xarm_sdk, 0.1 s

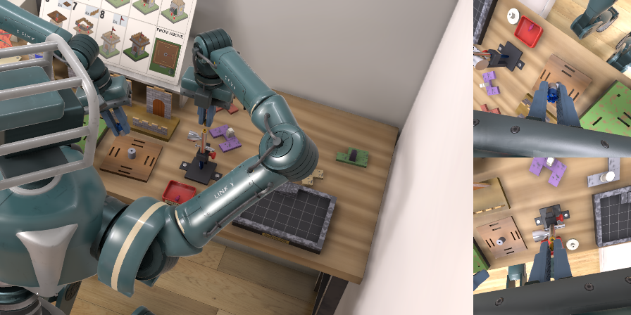R 416 -138 184, 0 0 -100, 16 -99 0, 7. L 328 28 134, 6 -40 -92, -48 79 -38, 14. Base. Camera -487 -577 1234, 61 24 -76, 47 -88 10
right.set_servo_cartesian([416.5, -138.3, 184.4, 180.0, 0.2, 9.0])
right.set_gripper_position(51)
left.set_servo_cartesian([328.2, 27.8, 134.2, -157.7, -8.4, -152.2])
left.set_gripper_position(110)
base.move(0.0, 0.0, 0.0)

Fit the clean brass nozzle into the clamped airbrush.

right.set_servo_cartesian([416.4, -138.3, 175.4, 180.0, 0.0, 9.0])
right.set_gripper_position(0)
left.set_servo_cartesian([328.2, 27.8, 134.1, -157.7, -8.4, -152.2])
left.set_gripper_position(58)
base.move(-0.2, 0.0, 0.0)
